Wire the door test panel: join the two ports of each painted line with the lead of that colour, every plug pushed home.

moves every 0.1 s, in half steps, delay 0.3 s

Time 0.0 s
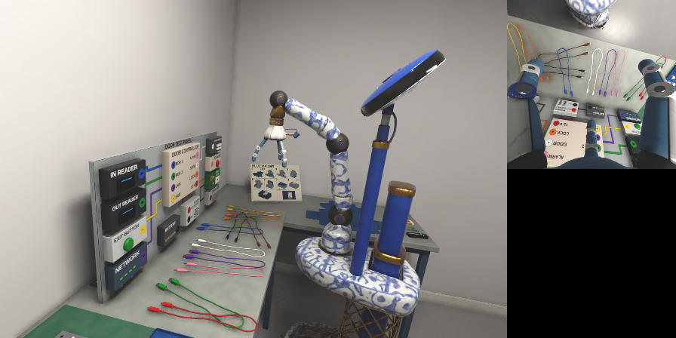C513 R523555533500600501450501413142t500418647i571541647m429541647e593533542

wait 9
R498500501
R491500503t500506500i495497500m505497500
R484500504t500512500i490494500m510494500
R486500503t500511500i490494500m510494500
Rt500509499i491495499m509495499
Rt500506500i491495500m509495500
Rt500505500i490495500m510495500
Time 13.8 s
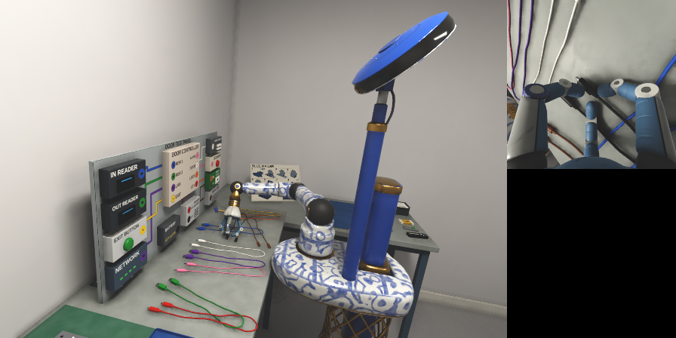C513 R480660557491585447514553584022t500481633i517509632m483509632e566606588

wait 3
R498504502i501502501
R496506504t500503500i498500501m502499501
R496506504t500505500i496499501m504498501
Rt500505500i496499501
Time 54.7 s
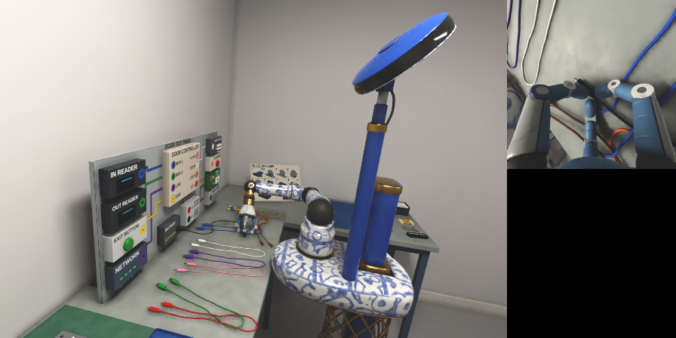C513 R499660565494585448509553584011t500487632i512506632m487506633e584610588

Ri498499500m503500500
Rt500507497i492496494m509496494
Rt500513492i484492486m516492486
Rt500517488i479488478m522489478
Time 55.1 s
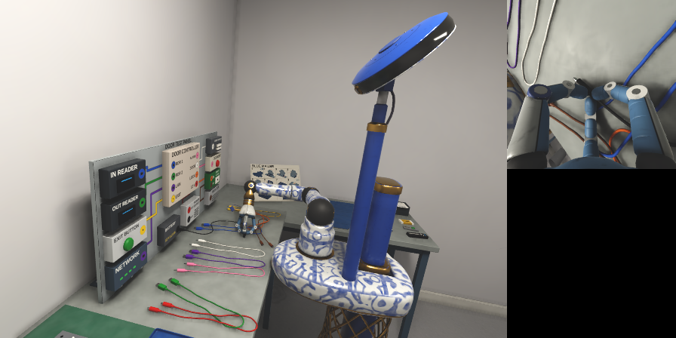C513 R499660565494585448509553584007t500485632i508504633m490504633e584611588

R498496500t500513492i479489479m522490479
R500490500i478490480
R500484500
R500480500i478489479
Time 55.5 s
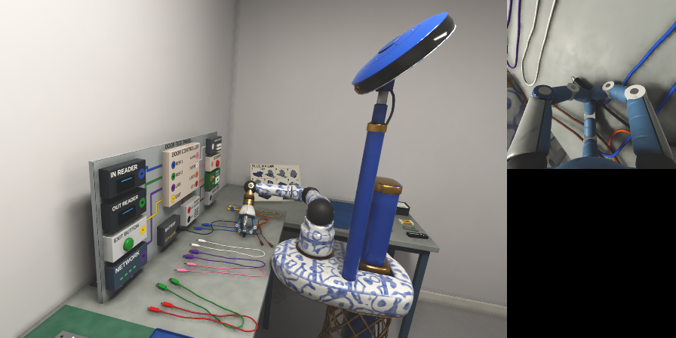C513 R499660565494585448509553584001t500492629i508502632m491502632e584611588

R500476500m523490479
R500470500
R500472500
R500478500
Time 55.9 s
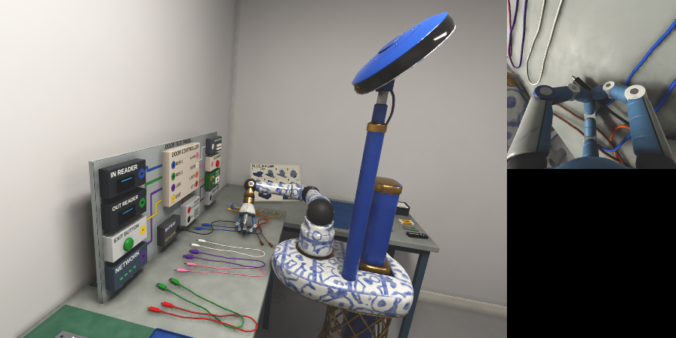C513 R499657565494585447509553584001t500493629i508503633m491502633e584608588

R500486500
hold
R500500500
hold
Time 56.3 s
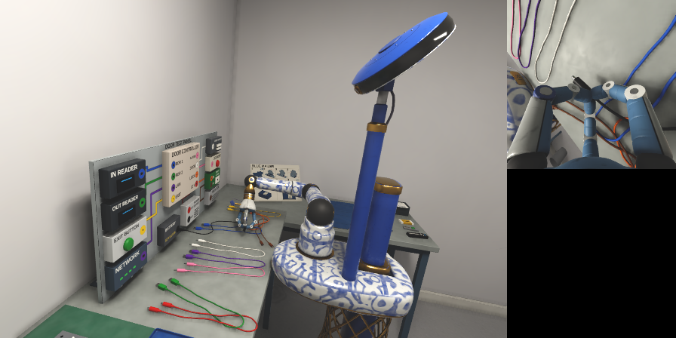C513 R499651565494585448509553584000t500493629i508502633m491502633e583605588

hold
hold
hold
hold
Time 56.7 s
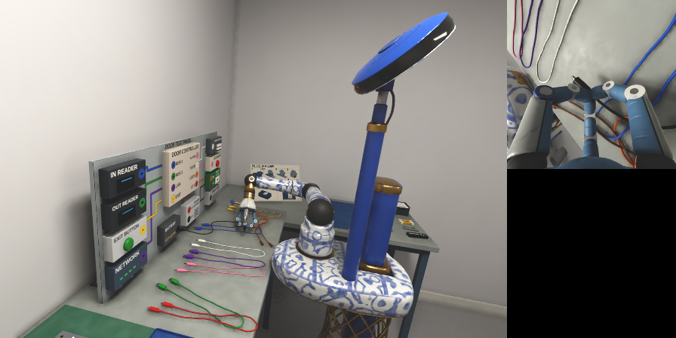C513 R499651565494585447509553584000t500493629i508502633m491502633e583605588

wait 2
R498484506
R497464512500502500500e492486502
R487442515500518500500e498474502
R473426512500536498500e506464500
R458430502498550498500
R446446493498556500500
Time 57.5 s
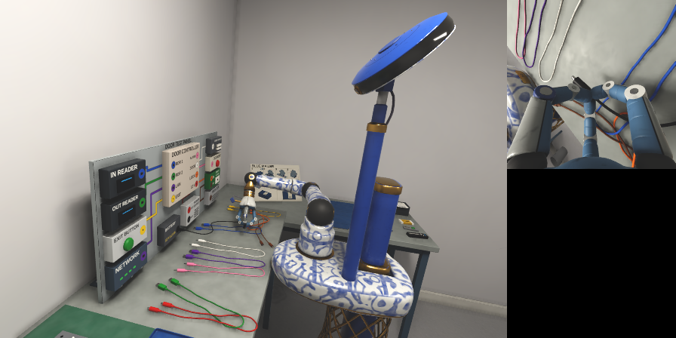C513 R499646567493585448511553584000t500493629i508502633m491502633e583602588

R441466485500558500500
R439482481500560500500
R437496479500560502500
R437504479500560502500e492468496
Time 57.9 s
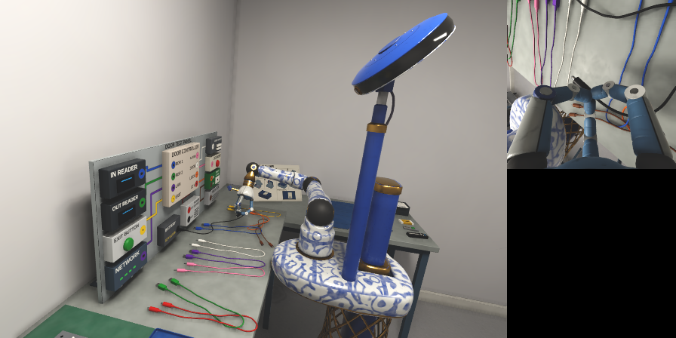C513 R488633567475585453542553574000t500493629i508502633m491502633e584594588

R439514477500560500500e484466497
R439522479500560502500e474460495
R441528481502560502500e464448492
R441532481502560502500e447446489
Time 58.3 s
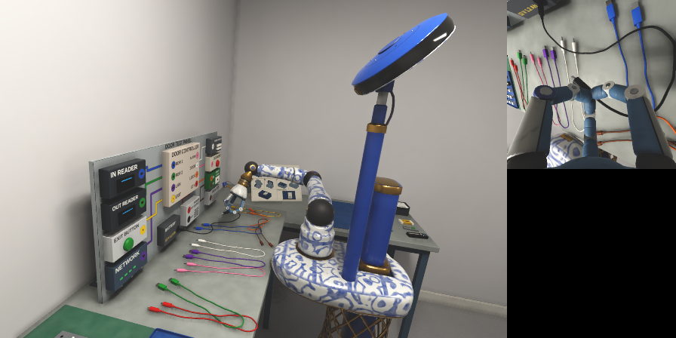C513 R474632563457585469569553549000t500493629i508502633m491502633e581586588

R435534484502560502500e429448486
R431536488502558502500e413460483
R431534492502552500500
R434528498502544502500
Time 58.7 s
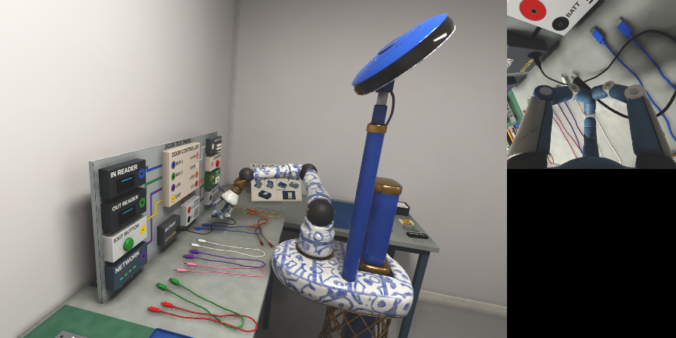C513 R461638559447585490583553514001t500493629i508502633m491502633e570575585

R448518501502528502500
R466508504
R484502505
R494500500500500500500
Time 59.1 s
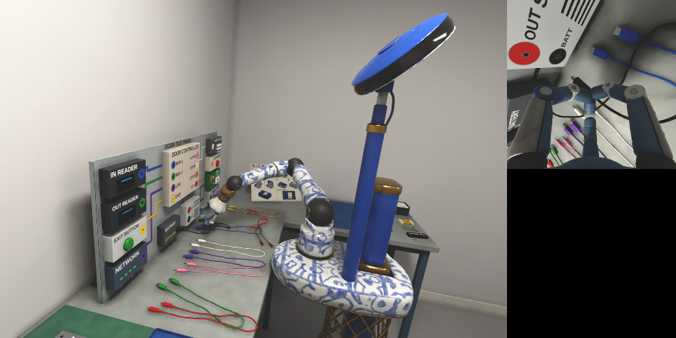C513 R446644558447584509583554485001t500493629i508502633m491502633e552572582

R498500500
hold
hold
hold
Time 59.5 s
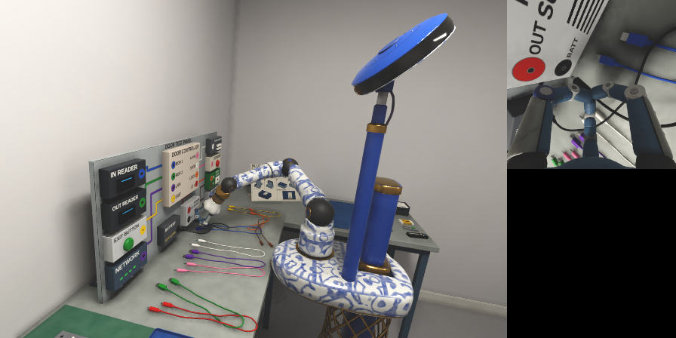C513 R443645559447584510582554483001t500493629i508502633m492502633e550573581

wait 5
R496498502500502500500
R492496506
R488494507502502502500
R486494507502502502500
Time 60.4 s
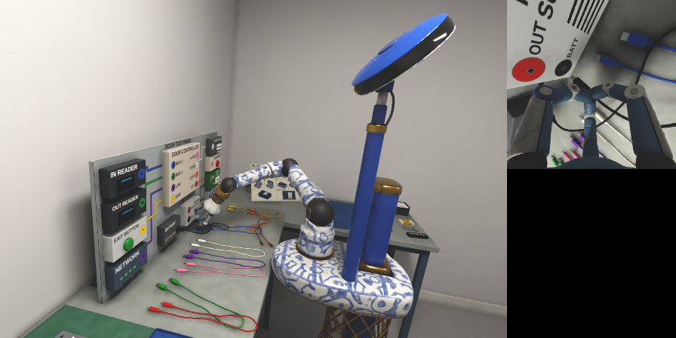C513 R443645559447584511582554483001t500492629i508502633m492502633e549573581

R488496505
R490500501500502500500
R492504500
R492506498
